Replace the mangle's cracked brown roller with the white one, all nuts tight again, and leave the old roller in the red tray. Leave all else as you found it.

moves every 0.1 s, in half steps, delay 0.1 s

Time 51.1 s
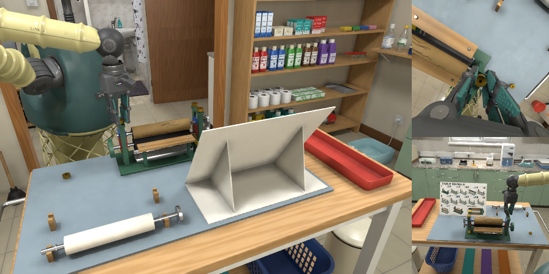C527 R433590468501600500435501424020e317516442

R503500503500392500500e501536480
R503500503501394498500
R503500503501396498500e500536482
R503500503503396500500
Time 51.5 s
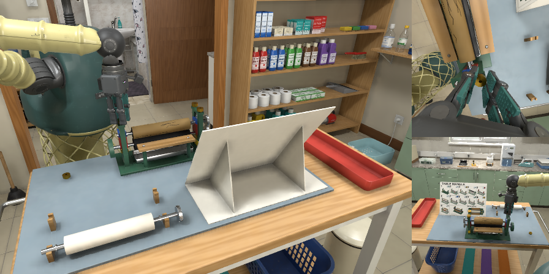C527 R433590468500600500509500400020e317522438

R503500503503396500500e503532484
R503500503501394498500
R503500503501394498500e503528487
R503500503500394500500
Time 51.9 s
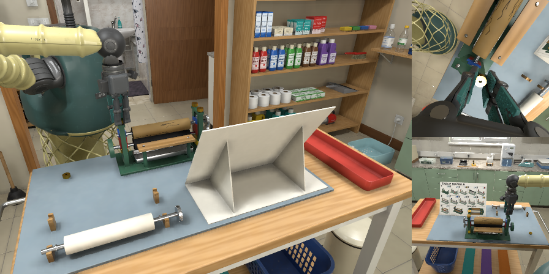C527 R433590467500600501569501428020e317527436

R503500503500394500500e505528488
R503500503503396500500
R503500503503394500500e506526490
R503500503501396498500
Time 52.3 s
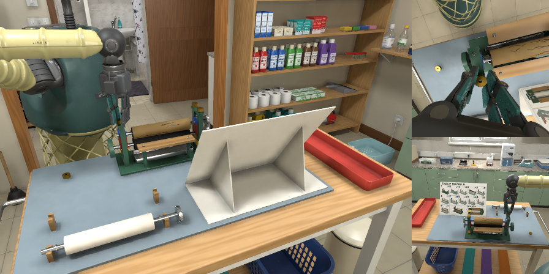C527 R433590467499600500600501498020e318532434

R503500503500396500500e505524491
R503498503500420500500
R503496503501458498500
R502494501501484498500
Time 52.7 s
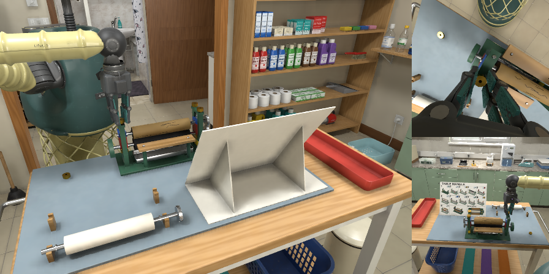C527 R433590468499600499575501566020e319537432

hold
hold
R502496501500504500490
R502478501500510500490
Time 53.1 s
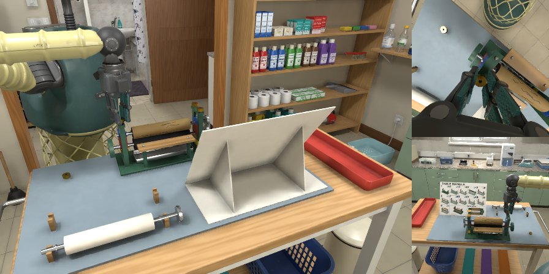C527 R433589467499600500572501569020e319537432

R494460498500524500490
R467464477500558500500e458492504
R436478454500590500500e423506501
R415492439500604500500e407516502
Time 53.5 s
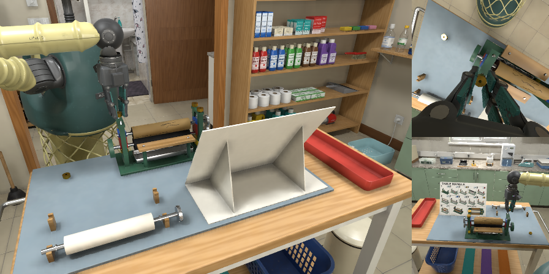C527 R429583464499600500590501543019e310535433

R411496438499608502500e402522504
R415500442499608502500
R417504443499610502500
R422516447499610502500e419534510
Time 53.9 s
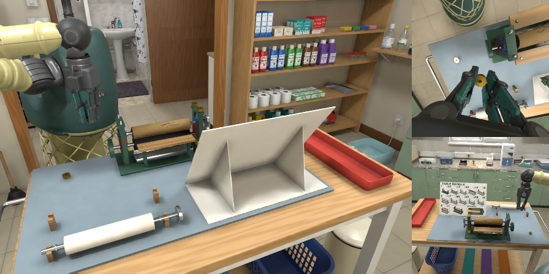C527 R413582452500600501597500475019e295539433

R431528452499610502500e431540507
R447542461499608502500e442538506
R458552470499608502500e451538506
R467566480499608502500
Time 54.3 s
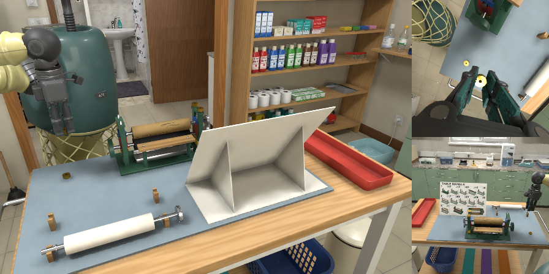C527 R397589440501600501538501408019e276549435

R476578485499606502500
R486588491499604502500
R497594497498602499500
R499598502498600499500e495528496
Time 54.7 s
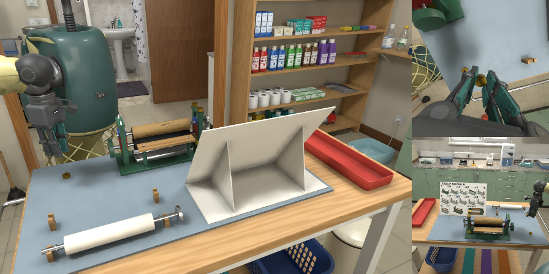C527 R392607437500600501461501408019e272554435

R499598502498598499500e497530495
R499588502498584499500e501522496
R500566503498560499500e503514497
R502546504500534500500e501514496
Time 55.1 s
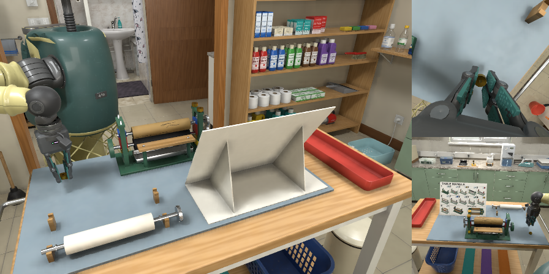C527 R392627437500600500413500450019e272559434

R500534503500514500522e503510497
R500522500
R500510500
hold
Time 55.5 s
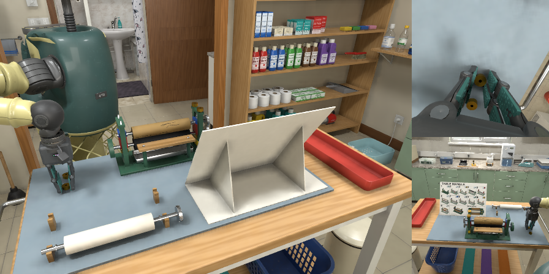C527 R392634437500600500408500460042e273560434

hold
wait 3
R502498501
R503498503
hold
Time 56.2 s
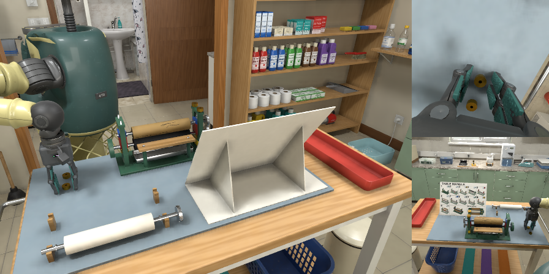C527 R392634437501600500408500460042e273560434

hold
R499494502
R500466500
R500434500
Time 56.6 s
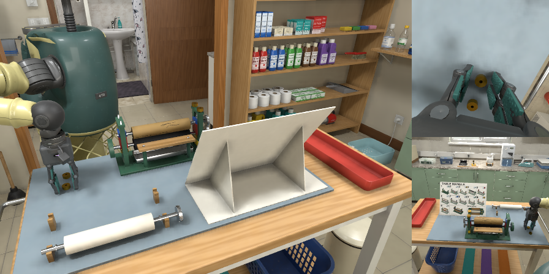C527 R392634437501600500408500460042e273560434

R502404501
R502390501
R503378503e500470506
R506374505500502500503e509466505
